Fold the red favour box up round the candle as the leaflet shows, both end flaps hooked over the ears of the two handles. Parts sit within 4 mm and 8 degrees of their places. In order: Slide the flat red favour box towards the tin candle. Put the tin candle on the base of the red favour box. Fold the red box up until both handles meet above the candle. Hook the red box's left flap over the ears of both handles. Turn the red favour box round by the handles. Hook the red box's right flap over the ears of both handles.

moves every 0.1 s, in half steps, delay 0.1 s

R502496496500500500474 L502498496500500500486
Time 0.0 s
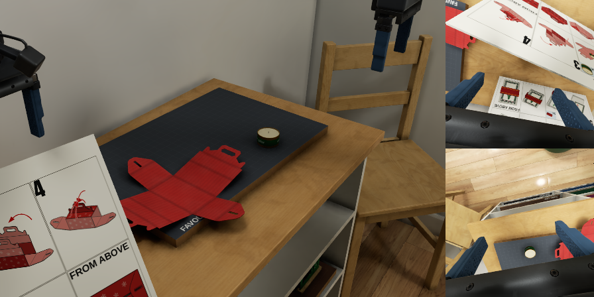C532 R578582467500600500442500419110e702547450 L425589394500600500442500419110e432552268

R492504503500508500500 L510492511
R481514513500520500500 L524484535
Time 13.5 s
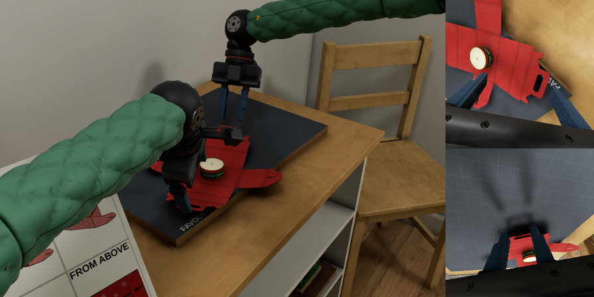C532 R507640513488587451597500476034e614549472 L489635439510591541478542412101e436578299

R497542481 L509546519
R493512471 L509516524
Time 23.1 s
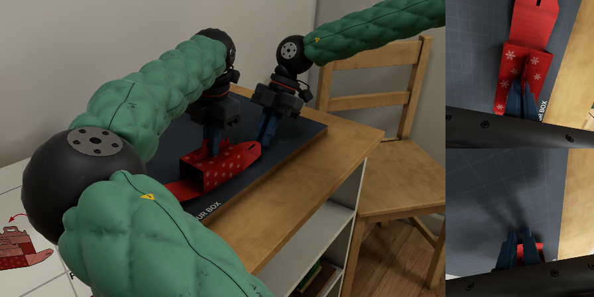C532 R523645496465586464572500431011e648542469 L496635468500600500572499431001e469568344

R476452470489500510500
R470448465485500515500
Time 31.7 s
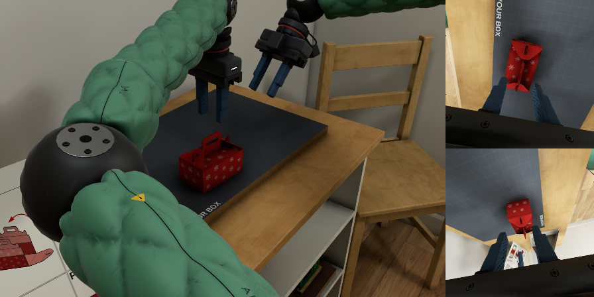C532 R523611496456578456572501430040e660540466 L496610468501600500428500570040e470564344

hold
R500496496
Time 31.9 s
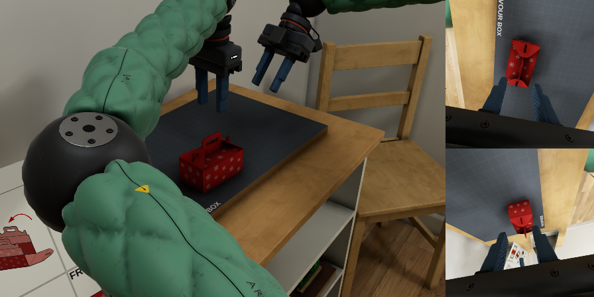C532 R524610497457579456572500430040e660540466 L496607468501600500428501570040e470564344

hold
hold
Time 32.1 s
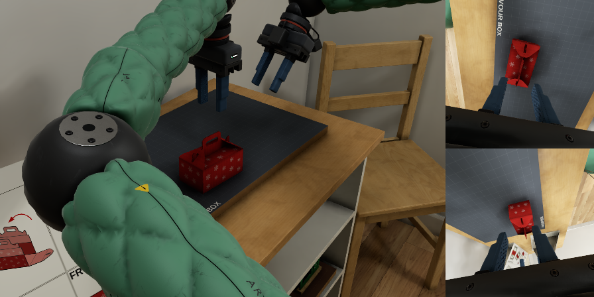C532 R524610497457579456572500430040e660540466 L496608468501600500428501569040e470564344

hold
hold
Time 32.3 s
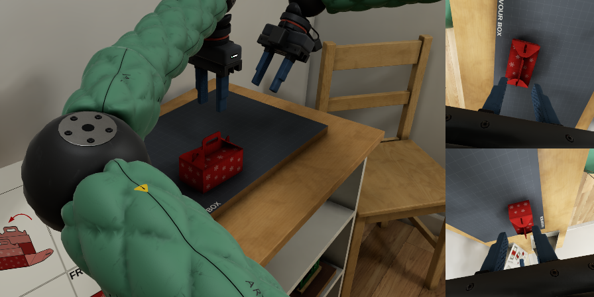C532 R524610497457579456572500430040e660540466 L496607468501600500428501569040e470564344

hold
hold
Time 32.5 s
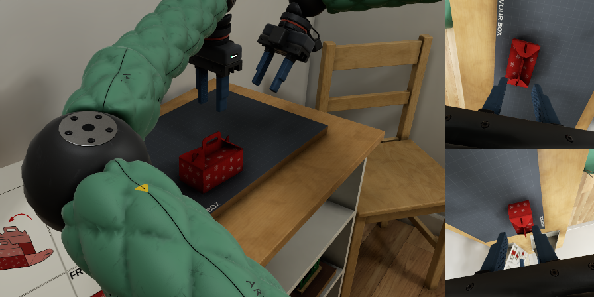C532 R524610497457579456572500430040e660540466 L496607468501600500428501569040e470564344

hold
hold
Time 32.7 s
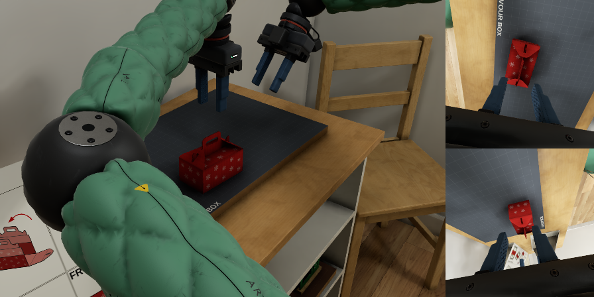C532 R524610497457579456572500430040e660540466 L496608468501600500428501569040e470564344

done
